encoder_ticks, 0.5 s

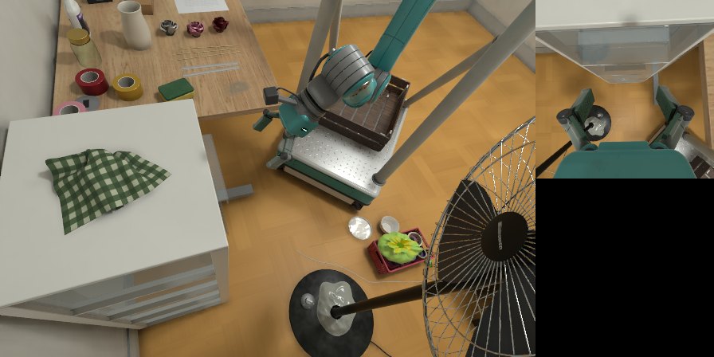R joints 9 20 111 -21 -99 27, 912 -178 894, 43 -43 -80, -71 -71 0, 96. Camera 1266 -49 1392, -50 -14 -86, -46 88 12
2148,2275,3308,1809,927,2355,96

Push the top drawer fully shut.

done
